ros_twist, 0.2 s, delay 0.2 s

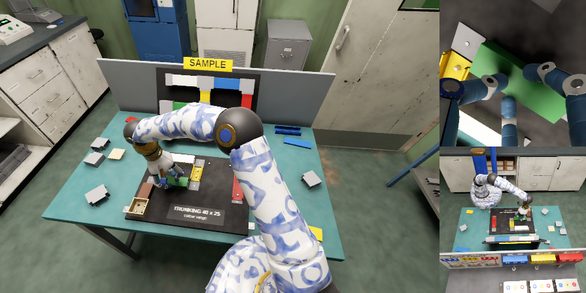R 387 385 911, 2 -23 -97, 1 97 -23, 26, tips 0 -14 143, 23 8 147, -23 8 147. Base. Camera 17 161 1553, 65 8 -76, 12 -99 0

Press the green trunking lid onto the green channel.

twist: {linear: {x: 0.000, y: 0.000, z: 0.000}, angular: {x: 0.00, y: 0.00, z: 0.00}}
gripper: {position: 0.011}
thumb: {thumb_x: 0.000, thumb_y: 0.000, thumb_z: 0.000}
index: {index_x: 0.000, index_y: 0.000, index_z: 0.000}
middle: {middle_x: 0.000, middle_y: 0.000, middle_z: 0.000}
cmd_vel: {linear: {x: 0.000, y: 0.000}, angular: {z: 0.00}}
